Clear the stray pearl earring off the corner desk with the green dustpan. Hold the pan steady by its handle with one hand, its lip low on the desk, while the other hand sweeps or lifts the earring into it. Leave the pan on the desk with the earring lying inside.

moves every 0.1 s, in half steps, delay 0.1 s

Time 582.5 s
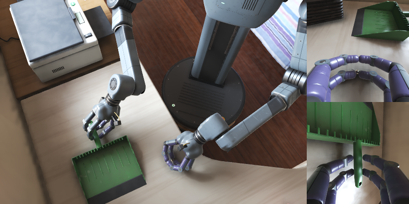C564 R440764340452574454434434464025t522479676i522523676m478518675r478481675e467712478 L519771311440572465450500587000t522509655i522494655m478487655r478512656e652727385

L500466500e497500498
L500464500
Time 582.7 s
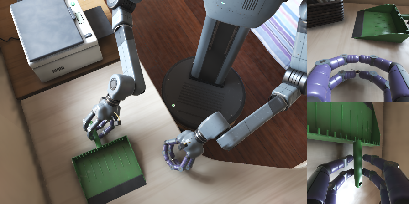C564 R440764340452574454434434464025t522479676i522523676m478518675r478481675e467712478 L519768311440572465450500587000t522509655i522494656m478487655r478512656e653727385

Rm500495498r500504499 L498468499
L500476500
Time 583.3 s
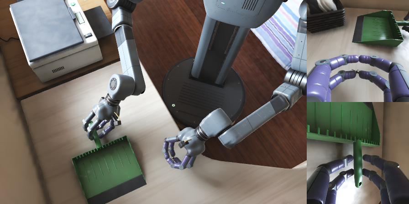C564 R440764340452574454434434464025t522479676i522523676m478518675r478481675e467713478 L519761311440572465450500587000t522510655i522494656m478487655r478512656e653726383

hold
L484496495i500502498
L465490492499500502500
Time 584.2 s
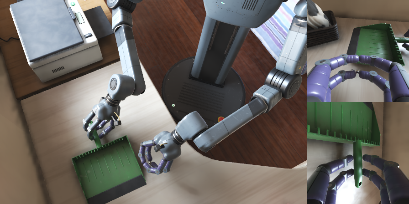C564 R440764340452574454434434464025t522479676i522523676m478518675r478481675e467713478 L496758305437568462448500586000t522510655i522494656m478487655r478512656e632723379

L404506479496496507500e418462483
L409512482494496506500e425450476
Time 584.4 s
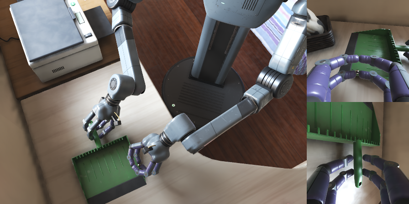C564 R440764340452574454434434464025t522479676i522523676m478518675r478481675e467712478 L482759302436566460447500585000t522510655i522494656m478487655r478512656e622720378

L424524482494496506500e433448474
L438534486496498507500e442448480
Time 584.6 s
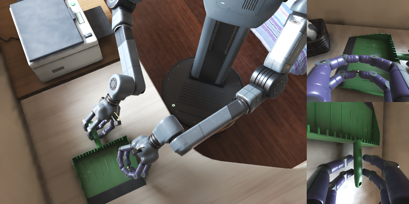C564 R440764340452574454433434464025t522479676i522523676m478518675r478481675e467712478 L472760300435564458446501584000t522510655i522494656m478487655r478512656e613715375

L462542490497498505500t500499500e458460488
L480540494498498503500e473474494
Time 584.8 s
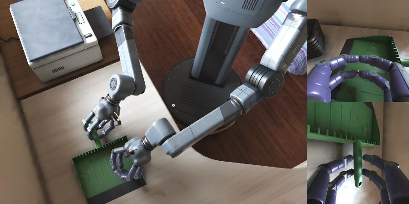C564 R440764340452574454433434464025t522479676i522523676m478518675r478481675e467712478 L466764299434562457445500584000t522510655i522494656m478487655r478512656e606709373

L495534497e485486498
L501520498499500502500t500499499e495494497
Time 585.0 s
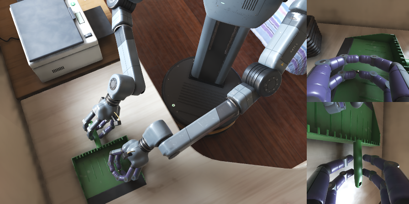C564 R440764340452574454434434464025t522479676i522523676m478518675r478481675e467713478 L464768299434561456445500583000t522510656i522494656m478487655r478512656e602706372

L503510499499500502500e501498498
hold
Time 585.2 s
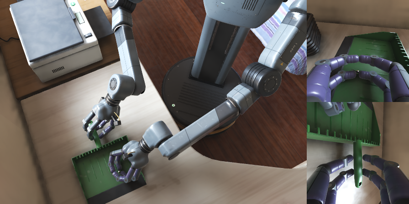C564 R440764340452574454434434464025t522479676i522523676m478518675r478481675e467713478 L464771299434561456445501583000t522510656i522494656m478487655r478512656e602705372

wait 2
Lt500500499i500500499m500502499r500498499
L500500500t500506500i500493500m500498500r500503500
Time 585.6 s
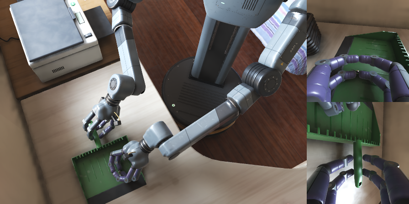C564 R440764340452574454434434464025t522479676i522523676m478518675r478481675e467712478 L464771298434560456445501583000t522510655i522494656m478487655r478512656e602705372

Lt500512502i500486500m500493500r500508500
Lt500512501i500484500m500491500r500510500
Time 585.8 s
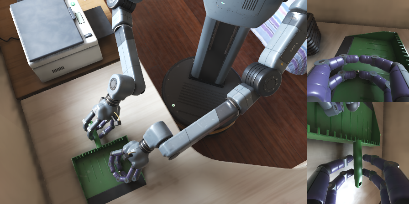C564 R440764340452574454433434464025t522479676i522523676m478518675r478481675e467712478 L464771298434560456445500583003t522513655i522491655m478486655r478513655e602705372

hold
hold
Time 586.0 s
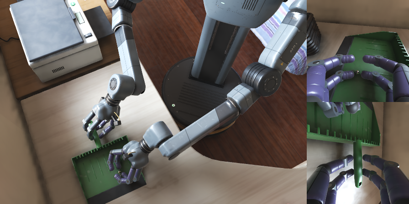C564 R440764340452574454433434464025t522479676i522523676m478518675r478481675e467712478 L464771298434560456445500583022t522522656i522481655m478480655r478520656e602705372

Li500498501
Lt500499500i500500501
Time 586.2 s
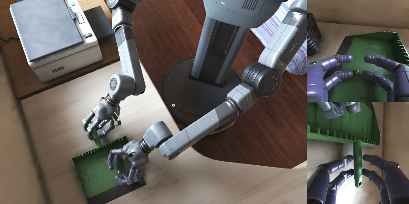C564 R440764340452574454434434464025t522479676i522523676m478518675r478481675e467712478 L464771298434560456445500583027t522523656i522477655m478478655r478522656e602705372

hold
Li500501500
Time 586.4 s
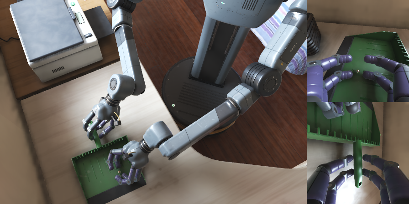C564 R440764340452574454434434464025t522479676i522523676m478518675r478481675e467712478 L464771298434560456445500583027t522523656i522477656m478478655r478522656e602705372

Rt500503499i500495499m500498499r500502500 L500496500t500502500i500498500m500497500r500503500
Rt500501500i500499500m500499500r500501500 L500492500
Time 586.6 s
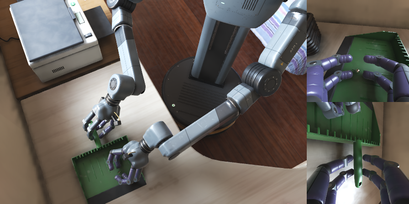C564 R440764340452574454434434464025t522479676i522523676m478518675r478481675e467712478 L464771298434560456445500583025t522522656i522477656m478478655r478522656e602705372

Rt500498500i500502500m500502500r500498500 L501486498t500505500i500495500m500495500r500505500
Rt500497500i500503500m500503500r500497500 L503476499
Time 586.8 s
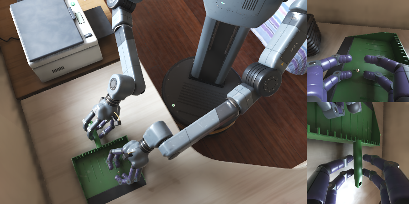C564 R440764340452574454434434464026t522478676i522523676m478519675r478481676e467712478 L464770298434560456445500583029t522524656i522476656m478475656r478525656e602705372

Rt500496500i500504500m500504500r500496500 L504466498t500506500i500495500m500495500r500505500
Rt500492500i500508500m500509500r500491500 L507460497t500504500
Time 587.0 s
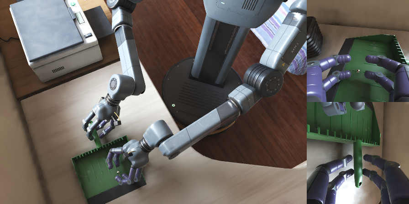C564 R440765340452574454434434464030t522476676i522525676m478520675r478479676e467712478 L465767298434560456445500583035t522527656i522473656m478473656r478527656e603705371

Rt500491500i500508500m500511501r500489500 L509454496t500505500i500495499m500495500r500505500
L512450496i500496500r500504500
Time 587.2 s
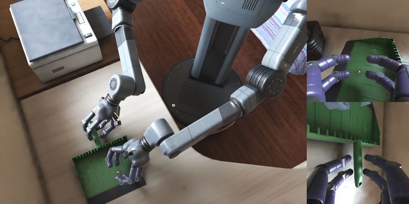C564 R440765340452574454434434464038t522472676i522529676m478525675r478475676e467713478 L465762298434560456445501583040t522530656i522471656m478470656r478530656e605705370

Rt500497500m500506501 L516448494t500504502i500494503m500494504r500506504
R502498501 L521450492t500504504
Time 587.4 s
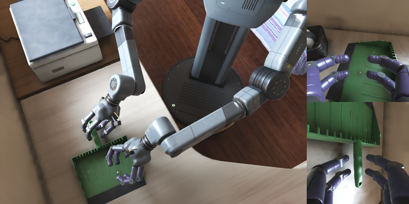C564 R440765340451574454434434464047t522467676i522533676m478531676r478469676e467713478 L467756297434560456445501583045t522532656i522468656m478468656r478532656e608705368

R503496502t500498500i500502499m500504500r500496500 L523452491t500505507i500494508m500494508r500506508
R507490504 L524454489t500503505i500496506
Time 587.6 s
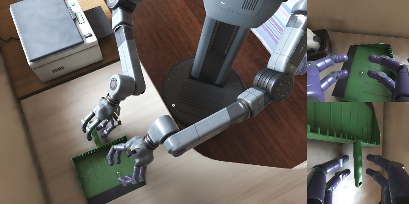C564 R440764341452574454434434464048t522467676i522533676m478532676r478468676e467713478 L469751296434560456445501583051t522535659i522465659m478464659r478536659e611704366

R511482512t500495500i500505500m500506500r500494500 L524460489t500503506i500495508m500495508r500505508
R519472519i500504500m500504500r500496500 L521466492t500504507i500497506e521502492
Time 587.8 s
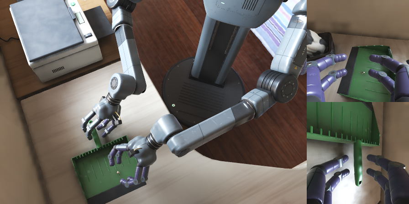C564 R441764341452574454434434464050t522465676i522534676m478534676r478466676e467712479 L471747295434560456445501583056t522537662i522462663m478462663r478539663e614704364

R526462526t500495500i500506500m500506500r500495500e488482519 L518472495t500506509i500495508m500495508r500504508e517504496
R533454530i500504500m500504500e486478522 L512484496t500505507i500497506m500497506
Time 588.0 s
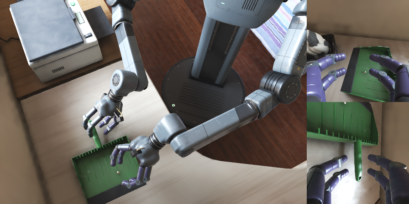C564 R443760344452574454434434464056t522462676i522538676m478537676r478462676e466711481 L474743294434560456445500583062t522540668i522459668m478458668r478542668e617704363

R537448535t500495500i500505500m500505500r500495500 L507492497
R539446539 L503496499
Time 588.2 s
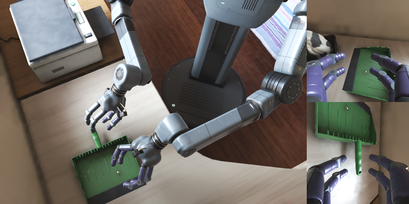C564 R447754347452574454434434464061t522460676i522540676m478540676r478460676e465709483 L475741294434560456445500583069t522544673i522456672m478455672r478544672e618704363

R541446540t500495500i500505500m500505500r500494500
R541450540m500504500
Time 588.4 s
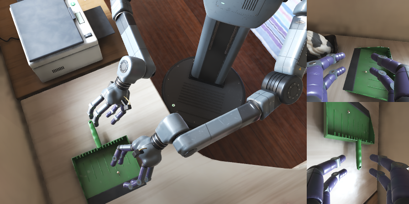C564 R452748352452574453434434464066t522457676i522542676m478542676r478458676e464706487 L476741294434560456445500583069t522544673i522456673m478456673r478544673e618704363

R533458533t500495500i500506500m500506500r500494500
R525472523i500504500
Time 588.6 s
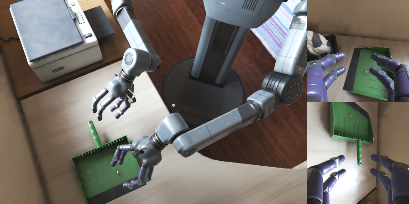C564 R456743356452574453434434464071t522455676i522545676m478545676r478455676e463704490 L476741294434560456445500583069t522544673i522456673m478456673r478544673e618704363

R515484514
hold
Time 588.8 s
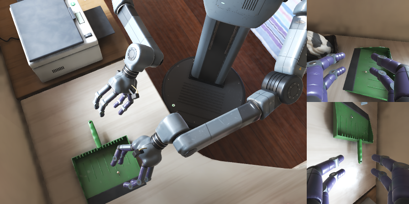C564 R459740358452574453434434464076t522452676i522548676m478548676r478452676e463704492 L476741294434560456445500583069t522544673i522456673m478456673r478544673e618704363

hold
hold
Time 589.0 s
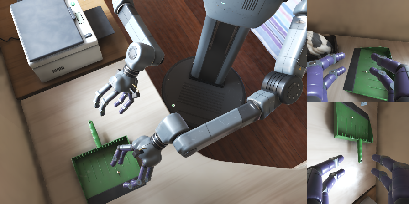C564 R459740358452574454434434464077t522452676i522548676m478548676r478452676e463703492 L476741294434560456445500583069t522544673i522456673m478456673r478544673e618704363

hold
hold
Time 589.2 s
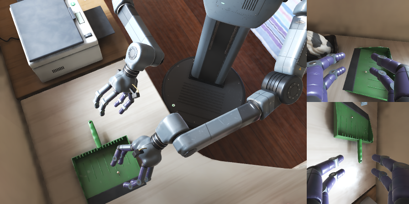C564 R459740358451574454434434464077t522452676i522548676m478548676r478452676e463703492 L476741294434560456445500583069t522544673i522456673m478456673r478544673e618704363

hold
hold
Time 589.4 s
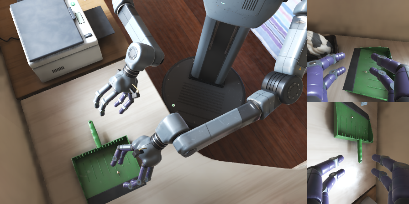C564 R459740358451574454434434464077t522452676i522548676m478548676r478452676e463703492 L476741294434560456445500583069t522544673i522456673m478456673r478544673e618704363

hold
hold
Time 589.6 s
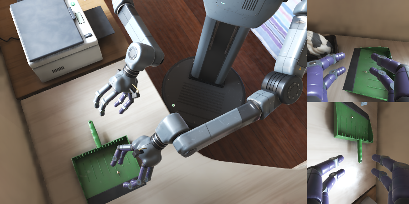C564 R459740358451574454434434464077t522452676i522548676m478548676r478452676e463703492 L476741294434560456445500583069t522544673i522456673m478456673r478544673e618704363

done
